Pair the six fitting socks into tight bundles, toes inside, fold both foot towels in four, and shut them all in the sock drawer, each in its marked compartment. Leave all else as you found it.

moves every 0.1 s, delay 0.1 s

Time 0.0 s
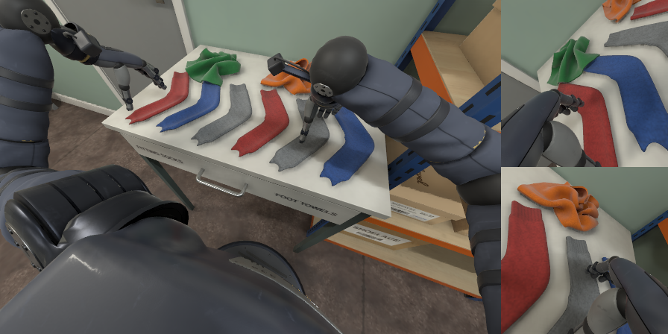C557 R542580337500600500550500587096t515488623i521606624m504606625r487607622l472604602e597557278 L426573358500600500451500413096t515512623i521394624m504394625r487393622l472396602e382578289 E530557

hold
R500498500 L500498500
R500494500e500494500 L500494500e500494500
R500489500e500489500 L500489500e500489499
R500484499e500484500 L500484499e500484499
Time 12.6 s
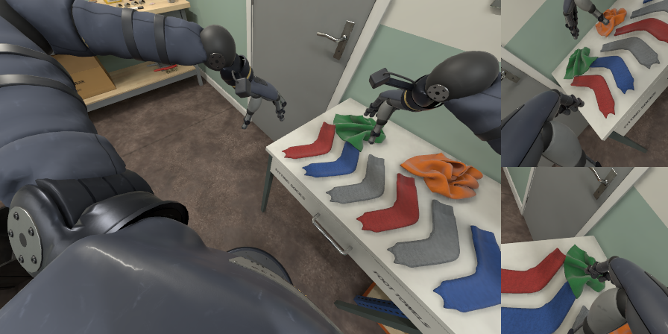C557 R589586342500600500530500595096t515488623i521606624m504606625r487607622l472604602e625555251 L511586347500600499406500465096t515512623i521394624m504394625r487393622l472396602e413524331 E530557

B531499463
R497498498 B521499475
R497498498 L497498497 B510499488
R497498499 L497499498
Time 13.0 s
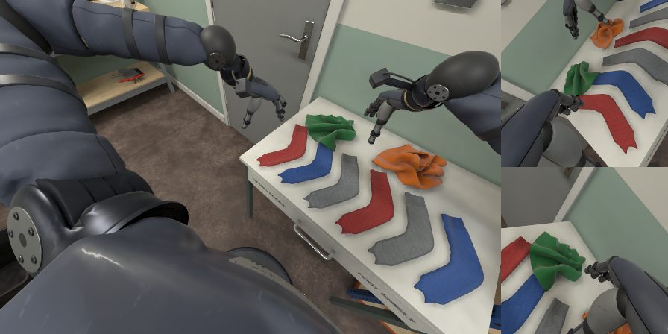C557 R589587343500600500530500595096t515488623i521606624m504606625r487607622l472604602e623555251 L511586347500600499406499465096t515512623i521394624m504394625r487393622l472396602e409524327 E530557

hold
L498499499
hold
hold
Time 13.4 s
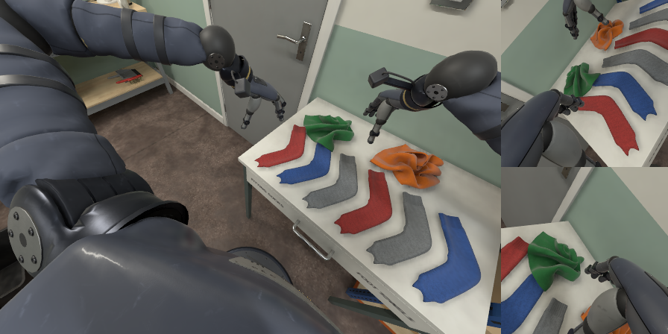C557 R589586343500600500530500595096t515488623i521606624m504606625r487607622l472604602e624555252 L510586347500600500406500465096t515512623i521394624m504394625r487393622l472396602e410524328 E530557

hold
hold
hold
hold
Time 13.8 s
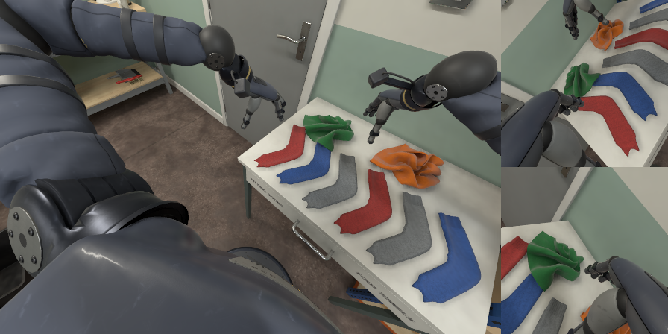C557 R589586343500600500530500595096t515488623i521606624m504606625r487607622l472604602e624555252 L510586347500600500406500465096t515512623i521394624m504394625r487393622l472396602e409524328 E530557

B500500500 E499500
E486498
E459495
E426490
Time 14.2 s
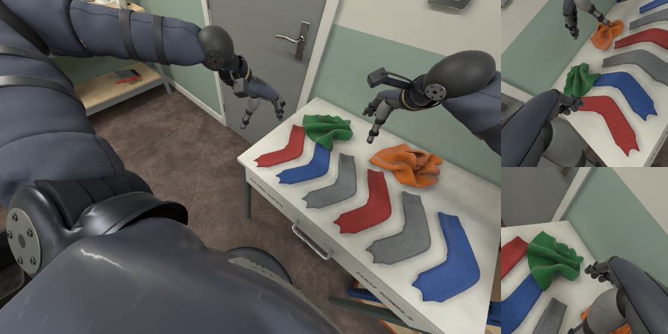C556 R585586345500600500527500596096t515488623i521606624m504606625r487607622l472604602e623555256 L507586347500600500407500463096t515512623i521394624m504394625r487393622l472396602e406524325 E528556

E401487
E393486
E405487
E434491
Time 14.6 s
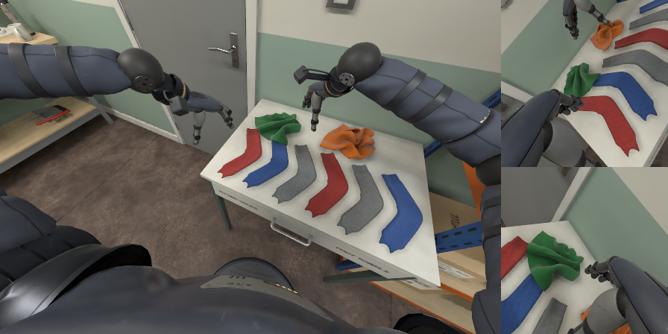C553 R534587368500600500487500599096t515488623i521606624m504606625r487607622l472604602e604556301 L461587339500600500430500429096t515512623i521394624m504394625r487393622l472396602e378525279 E505553

hold
hold
hold
hold
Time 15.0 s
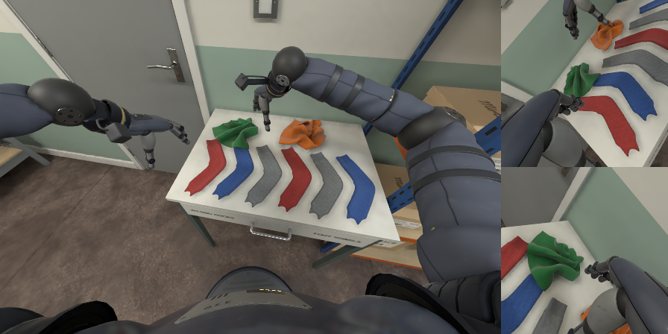C552 R510588371500600500470500595096t515488623i521606624m504606625r487607622l472604602e590557317 L443588330500600500443500418096t515512623i521394624m504394625r487393622l472396602e372526257 E495552

hold
hold
R489501501t500501501i500499501m500498500r500498500l500499501 L501505500t500499500i500501500m500502500r500502500l500501501
R477503502t500510501i500490501m500490500r500490500l500493504 L501511499t500490501i500510501m500510500r500510500l500507504
R471504504t500513501i500487501m500488500r500488500l500492504 L501514499t500488501i500513501m500512500r500512500l500508504
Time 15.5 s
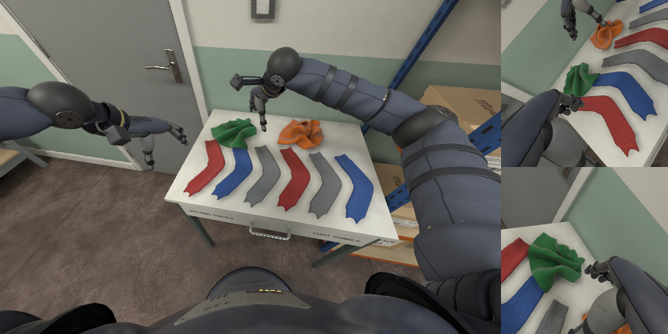C552 R505588372500600500470500595095t515492624i521601625m504602625r488603622l472602604e586557319 L443590330500600500443500418095t515508624i521399625m504398625r488397622l472398604e371526257 E495552

R470506504t500514501i500487500m500488500r500489500l501492504 L500515500501499499500t500486501i500513501m500512500r500512500l501508504
R470508503t500513500i500488500m500488500r500488500l501492503 L501515500t500488500i500511500m500512500r500512500l501508503
R471509503t500506500i500495500m500488500r500488500l500492503 L502516499t500495500i500502500m500501500r500506500
R471510504t500505500i500495500m500495500r500495500l500491502 L502517499t500484500i500508500m500504500r500505500l500507502
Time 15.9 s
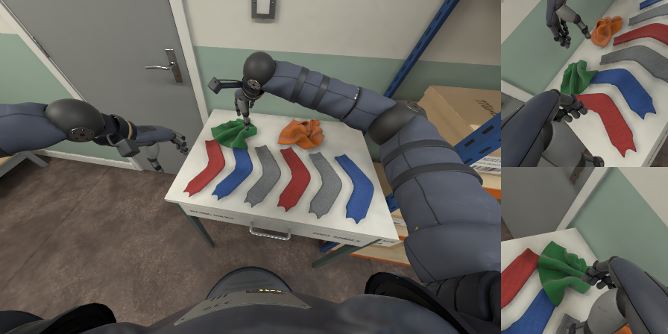C552 R492591374500600500470500595063t515508624i521586625m504586625r488586622l472591609e574557322 L444597330501600501444501417066t515493624i521413626m504411625r488412622l473409608e372528259 E495552

R470513504500501500500t500501500i500499500m500501500r500496500 L501518500501500500500t500498500i500501500m500501500e503497506
R470515504t500510500i500495500m500499500r500498500 L501518500t501486499i500508500m500506500e504495506
R471515504t500502500i500498500m500497500 L502518500501499499500t500505500i500499500m500503500r500501500e504497507
R474517504t500509500i500494500m500496500 L503519499e503500508
